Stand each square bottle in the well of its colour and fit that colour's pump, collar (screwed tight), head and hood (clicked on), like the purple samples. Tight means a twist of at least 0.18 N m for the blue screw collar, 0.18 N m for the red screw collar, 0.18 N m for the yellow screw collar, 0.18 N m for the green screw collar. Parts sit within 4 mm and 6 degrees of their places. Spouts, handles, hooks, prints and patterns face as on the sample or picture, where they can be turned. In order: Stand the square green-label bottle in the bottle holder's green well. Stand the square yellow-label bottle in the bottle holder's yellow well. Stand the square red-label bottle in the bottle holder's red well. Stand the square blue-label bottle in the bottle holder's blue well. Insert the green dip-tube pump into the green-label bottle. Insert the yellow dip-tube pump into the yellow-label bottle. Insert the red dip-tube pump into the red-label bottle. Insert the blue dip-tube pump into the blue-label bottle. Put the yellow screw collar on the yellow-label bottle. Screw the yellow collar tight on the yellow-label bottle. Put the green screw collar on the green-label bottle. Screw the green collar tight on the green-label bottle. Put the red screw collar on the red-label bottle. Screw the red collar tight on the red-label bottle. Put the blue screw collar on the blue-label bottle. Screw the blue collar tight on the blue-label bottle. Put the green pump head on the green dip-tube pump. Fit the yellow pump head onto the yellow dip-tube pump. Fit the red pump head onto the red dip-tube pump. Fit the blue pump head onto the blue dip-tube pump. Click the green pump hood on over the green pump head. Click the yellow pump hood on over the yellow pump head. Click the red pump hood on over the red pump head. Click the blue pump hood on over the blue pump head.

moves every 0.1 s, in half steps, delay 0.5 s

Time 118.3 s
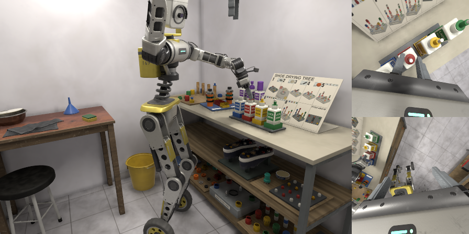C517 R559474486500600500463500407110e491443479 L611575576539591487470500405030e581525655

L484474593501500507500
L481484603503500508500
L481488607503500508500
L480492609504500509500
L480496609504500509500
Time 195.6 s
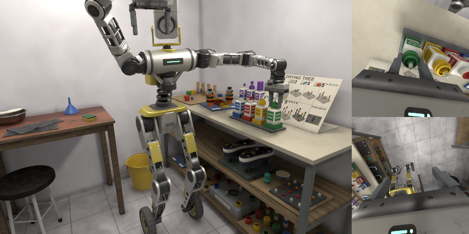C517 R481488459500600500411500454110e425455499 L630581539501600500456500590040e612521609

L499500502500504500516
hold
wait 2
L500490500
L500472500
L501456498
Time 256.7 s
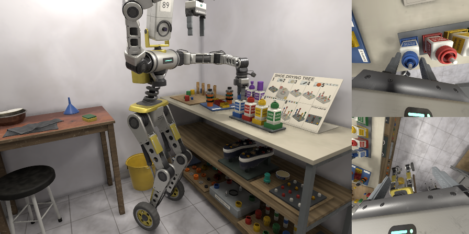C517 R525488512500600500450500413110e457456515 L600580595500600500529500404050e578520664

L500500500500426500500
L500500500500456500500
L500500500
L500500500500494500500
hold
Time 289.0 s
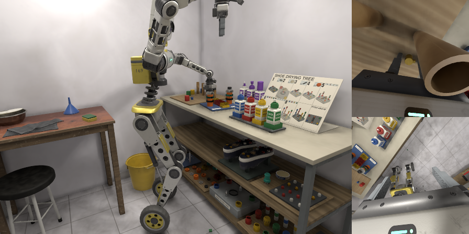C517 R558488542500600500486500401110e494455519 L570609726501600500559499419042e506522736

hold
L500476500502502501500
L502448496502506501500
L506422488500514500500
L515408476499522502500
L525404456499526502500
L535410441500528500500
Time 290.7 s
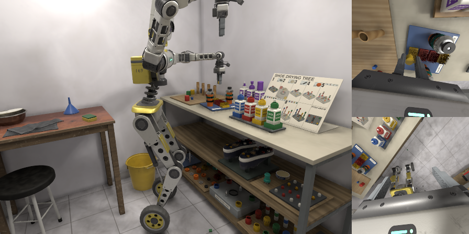C517 R558488542500600500486500401110e494455519 L587571697500600500520500402024e521520730

L534488443498516499500
L522492462501510498500
L511494483501506498500
L503498495
hold
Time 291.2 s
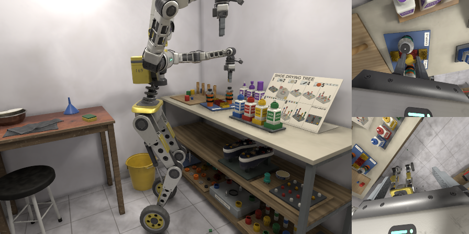C517 R558488542500600500486500401110e494455519 L603564670500600500494500400024e544519711

hold
B500500499
B500500493
B500500481
L501500498 B500500466
R499500497 B500500453
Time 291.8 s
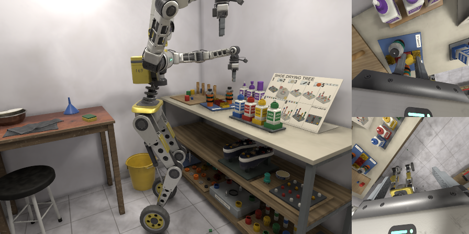C517 R558488542500600500486500401110e494455519 L606563665501600500489500401024e548519706

R497500496 B500500443
L501500498 B500500435
B500500428
L499500497 B500500425
B500500424
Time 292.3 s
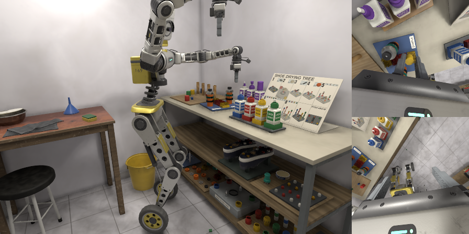C517 R552488534500600500477500403110e485455517 L610563652500600500480500402024e556519698

B500500427
B500500432
B500500440
B500500450
L501500503 B500500462
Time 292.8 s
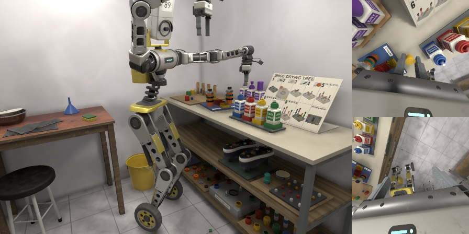C517 R528488513500600500453500412110e459456515 L616563612500600500455500411024e575519671

R502500501 B500500475
L501500503 B500500489
R504500502 L501500503
hold
hold
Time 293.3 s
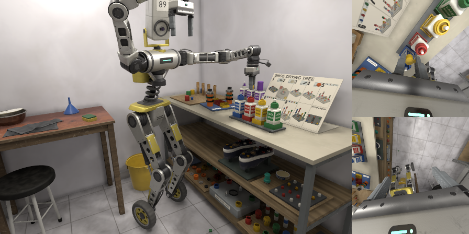C517 R506488503500600500436500423110e439456518 L613563581501600500437501422024e585519647

hold
L506498480500510500500
L513498462500522500500
L518498447500530500500
L518498442500532500500
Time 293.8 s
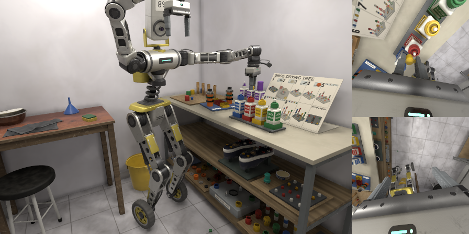C517 R505488502500600500434500425110e438455519 L612563579501600500436500423024e586519645

L520498438500534500500
L519502440498534499500
L518510448499526497500
L513518462499516497500
L508518480500508500500
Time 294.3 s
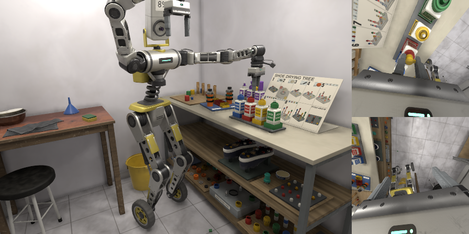C517 R505488502500600500434500425110e438455519 L615563569500600500422500437024e585518634

L504514493
L500508500
hold
L500502500
hold
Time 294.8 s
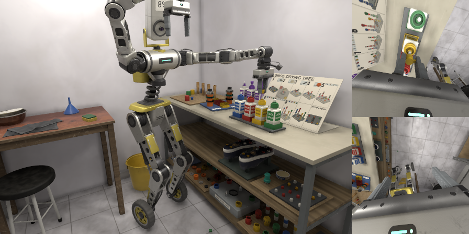C517 R505488502500600500434500425110e438455519 L619566557500600500411500454024e581517618

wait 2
L500512500
L500526500
L499536502
L501536503
L500550504500500500500
L502554505
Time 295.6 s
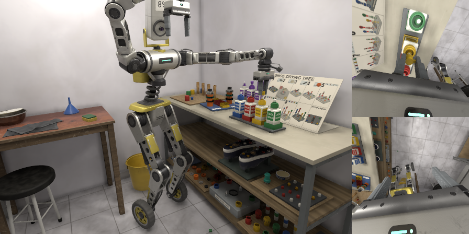C517 R505488502500600500434500425110e438455518 L619567557500600500411500454024e581518618

L502546505
hold
hold
L499538506
hold
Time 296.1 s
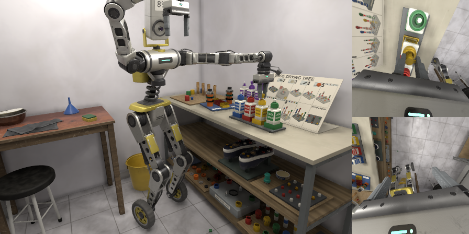C517 R504488502500600500434500425110e438455518 L619572557501600498411501454025e581521619

hold
L500522504
L499508502
L497504501
L497502501502500501518
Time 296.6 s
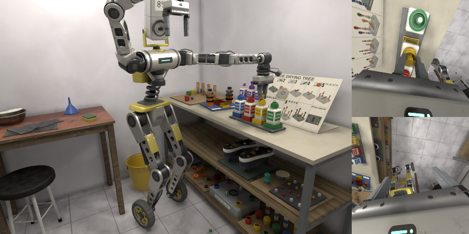C517 R504488502500600500434500425110e438455518 L619573557502600498411501454024e582521620

hold
L500500500
hold
hold
hold
L500478500
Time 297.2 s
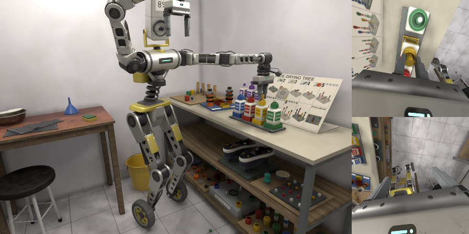C517 R505488502500600500434500425110e438456519 L619573557501600499411500454042e581521619

L501456503500498500500
L497450514500492500500
L493460532502482501494
L487470556500472500500
L482476574500464500500
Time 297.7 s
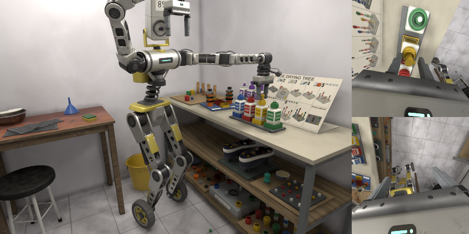C517 R505488502500600500434500425110e438455519 L619573557500600500411500454042e581520619

L480484587499462502500
L479488588501460503500
L479492588501460503500
L479492588500460500500
L479494590500462500500
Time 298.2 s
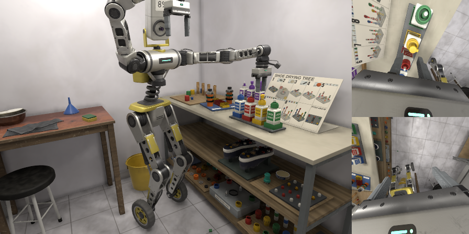C517 R505488502500600500434500425110e438455518 L617562566501600500419501441036e585517633

L478494587502462501500
L479496588501460503500
L479498588501460503500
L479498588500462500500
L479496588500462500500
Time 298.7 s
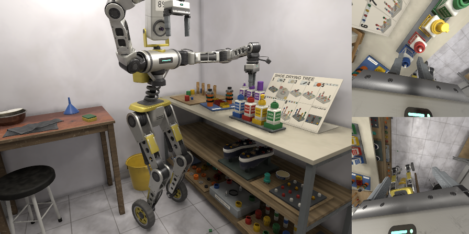C517 R505488502500600500434500425110e438455518 L612558589501600499446500416036e585518658

L479498588501460503500
L480498587501460503500
L480498587502462501500
L478498587500462500500
L478500587500462500500
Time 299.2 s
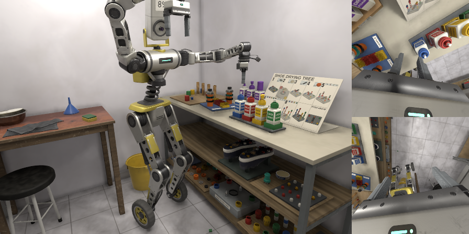C517 R505488502500600500434500425110e438455518 L606557613501600500479500402036e577517680

L479500588502462501500
L479498588502460501500
L479498588500460500500e432498550
L479500588500462500500
L480500587500462500500
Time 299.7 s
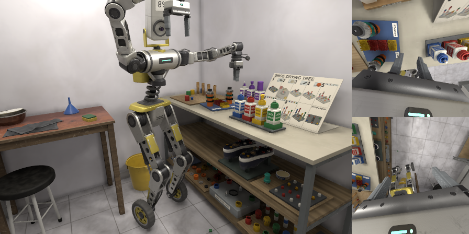C517 R505488502500600500434500425110e438455518 L600557636500600499515499401036e562515699

L480500587502462501500
L479500588502462501500
L479500588500460500500
L479500588500460500500e435500518
L479500588500462500500e439504514
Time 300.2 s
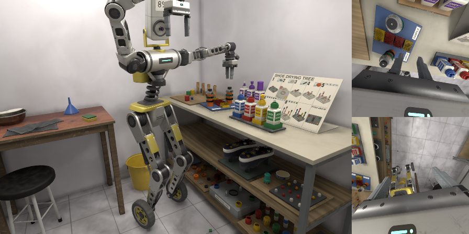C517 R505488502500600500434500425110e438456518 L595557660501600500549500413036e543514712

L479500588500462500500e444500509
L479500588500460500500e444496507
L479500588502460501500e450500506
L479500588502462501500e458500503
L480502587500462500500e463500501
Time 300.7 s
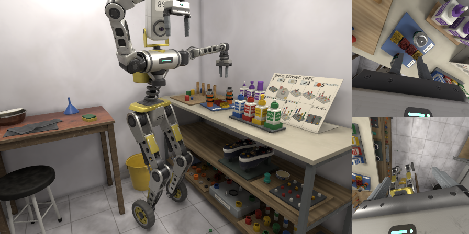C517 R505488502500600500434500425110e438456519 L589557683500600500577500436036e525513718

L479500588500462500500e466500501
L479500588500460500500
L479500588500460500500
L480500587502462501500
L480500587502462501500
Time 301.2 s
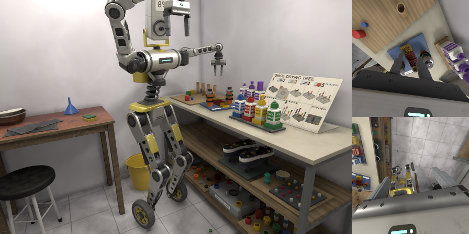C517 R505488502500600500434500425110e438455518 L583557707500600500595500468036e512513719

L480504587500462500500e494502499
L480512587500460500500e498506499
L479522584502460501500e506510501
L481534580502462501500
L483546572500462500500
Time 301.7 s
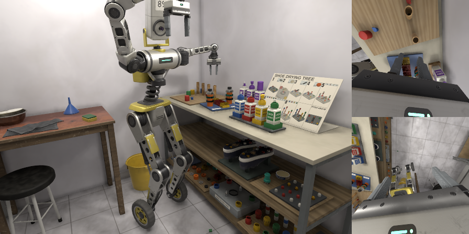C517 R505488502500600500434500425110e438455518 L578557730500600500600500503036e507511719

L486560562503462499500
L490570551503460499500
L492578541500460500500
L493584532500462500500
L496588521502462501500e516548495
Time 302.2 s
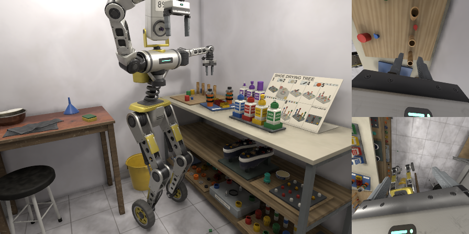C517 R505488502500600500434500425110e438456519 L572563752500600499592501539036e509514719

L497586514502462501500e514546494
L499574506501470498500e511536497
L498560504501482498500e508528497
L499538502500492500500e507520495
L500520500
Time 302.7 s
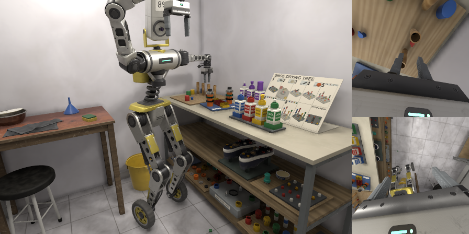C517 R505488502500600500434500425110e438455518 L569583764500600499573501569036e514524719

L500508500
hold
hold
hold
L500500500
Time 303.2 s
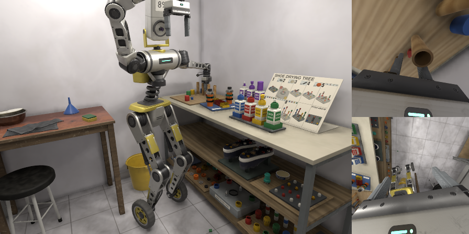C517 R505488502500600500434500425110e438456519 L569599765500600500558500582036e517530718

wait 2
L500504500
L500508500
L503510499500502500500
L503510499500504500500
L500512500
L500512500500502500500
L502512501500504500500
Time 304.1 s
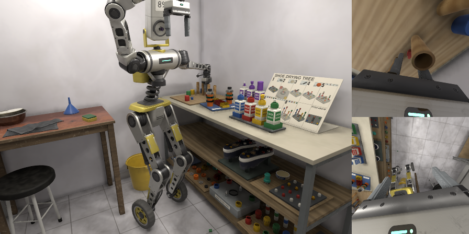C517 R505488502500600500434500425110e438456519 L569600765500600500558500581036e517531718

L503512499
L500512500
L500510500
L500510500
L500512500
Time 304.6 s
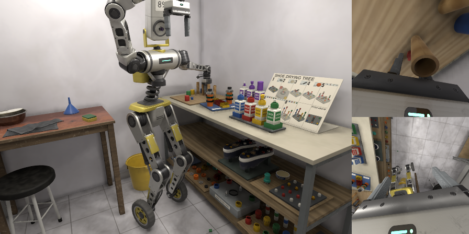C517 R505488502500600500434500425110e438456519 L569603765500600500560500580036e518532717

L500512500
L500512500
L500510500
L500510500
hold
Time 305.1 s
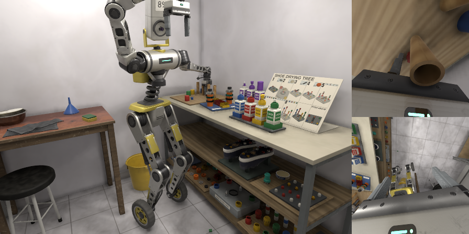C517 R505488502500600500434500425110e438456519 L570606765500600500561500579036e519534717

hold
L500500500500500500464
hold
hold
hold
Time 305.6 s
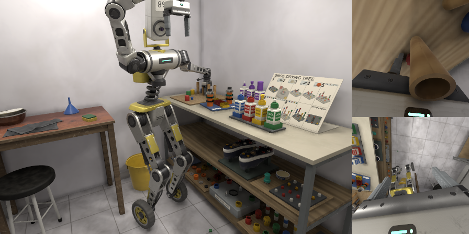C517 R505488502500600500434500425110e438456519 L570609765500600500561500579036e520535717

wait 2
L500488500
L500474500
L498458499
L500446500
L500432500500502500500
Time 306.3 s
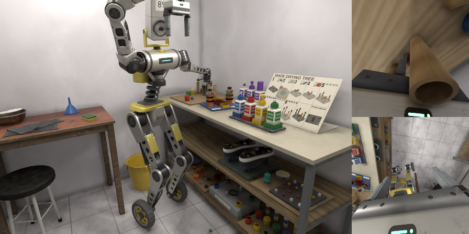C517 R505488502500600500434500425110e438456519 L570609765500600500561500579018e520535717

L501420498500504500500e483464507
L500406491500514500500e477458506
L503400481500524500500e478456504
Re500498500 L509402460500530500500e473456504
L513410439500530500500e470460502
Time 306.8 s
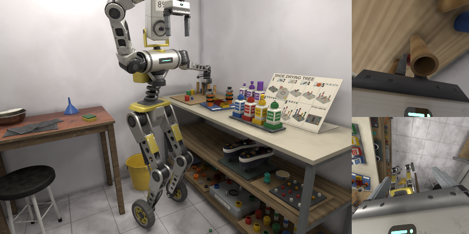C517 R505488502500600500434500425110e438456519 L570599765500600500561500579018e516529718

L516426421500530500500e470472501
L520440409498530499500
L520458400497530501500
L521468394499530502500
L523478390500530500500e500498500
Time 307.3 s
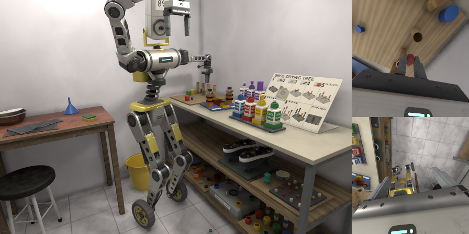C517 R505488502500600500434500425110e438456519 L571574759500600500574500567018e509517719

L523486390498530499500e511506501
L525492389497532501500
L525496389497532501500
L523500388497530501500
L523502388498530499500e546504499
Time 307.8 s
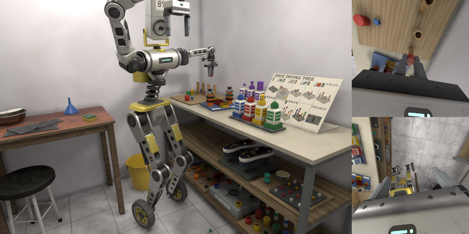C517 R505488502500600500434500425110e438455518 L576560734500600501590499544018e506513719

L523504388500530500500e553506498
L523502390500530500500e561506495
L523502390500530500500e567502492
L524504391498530499500e578500484
L525504389497530501500e582500479
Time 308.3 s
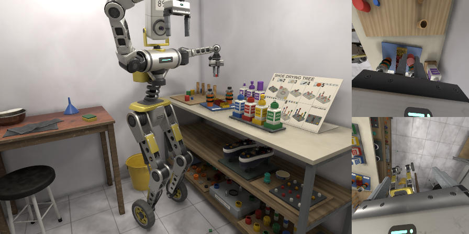C517 R505488502500600500434500425110e438455518 L582559704500600500599500517018e514513719

L523502388499530502500e588504473
L523502390500530500500
L523502390498530499500
L523504390498530499500
L523504390500530500500
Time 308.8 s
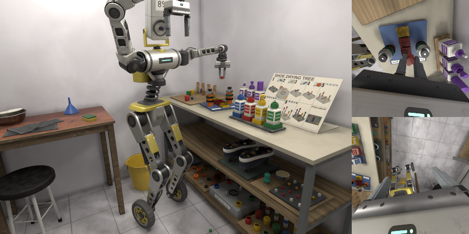C517 R505488502500600500434500425110e438455519 L589560675500600500599500489018e533513716

L525504389500530500500
L525504389498530499500
L523504390498530499500
L523504390498530499500
L523504390500530500500e560504405
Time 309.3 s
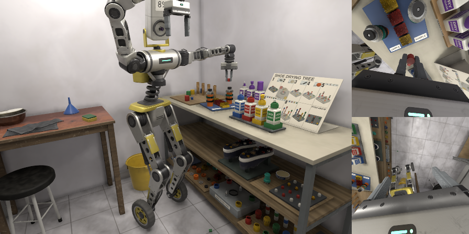C517 R505488502500600500434500425110e438455519 L595560646500600500592500462018e558515703

L523506390501530498500
L523504390499530497500
L523508390498532499500
L524508391498530499500
L523510395500528500500
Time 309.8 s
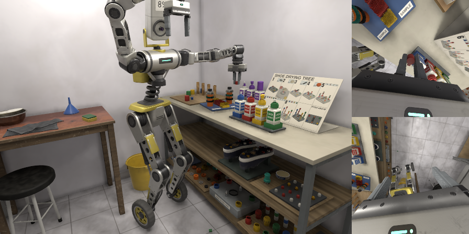C517 R505488502500600500434500425110e438455519 L602562616499600500578500438018e577518680

L517510414498522499500
L513512439498514499500
L508512471
L503512490
L502508501
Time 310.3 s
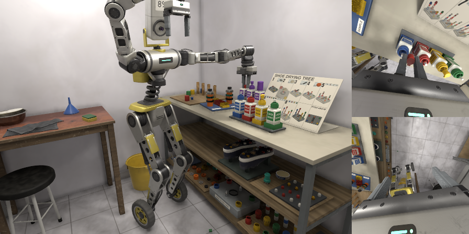C517 R505488502500600500434500425110e438455519 L608563587499600500558500419018e586519652

hold
L500502500
hold
hold
hold
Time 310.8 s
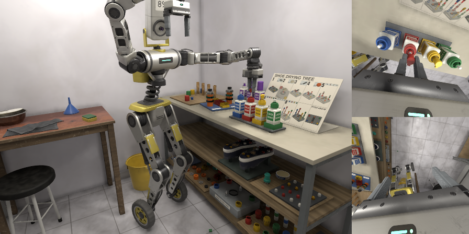C517 R505488502500600500434500425110e438455519 L610566576500600500551500414018e586520644

L499512502
L499526502
L501536503
L500536504
L500544504
L501550507
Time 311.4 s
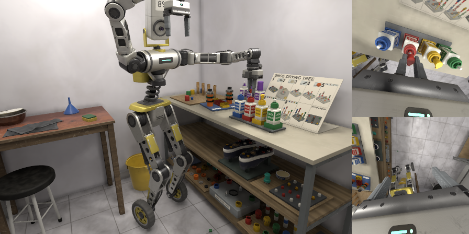C517 R505488502500600500434500425110e438455519 L610568576500600500551500414018e586520644

L501548507
hold
hold
hold
L500522504
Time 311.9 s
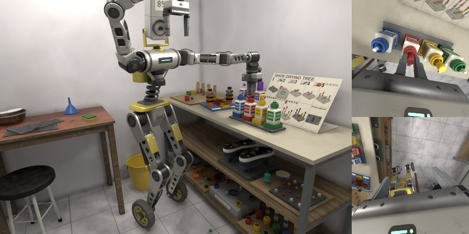C517 R504488502500600500434500425110e438455518 L610572576501600498551498414019e586522645

L499508502
L499502502504500502500
L500500500502500501518
hold
hold
hold
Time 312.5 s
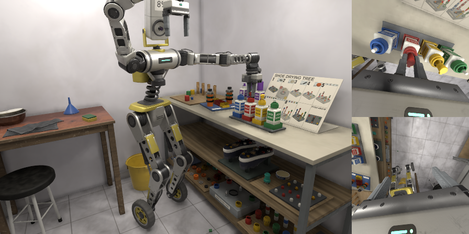C517 R504488502500600500434500425110e438455519 L610573576501600499551499414018e586523645

hold
hold
R500500500500538500500e501510489
R500500500500578500500e501518476 Le502492501
R500502500500594500500e503522472 L500500500
R500502500500596500500
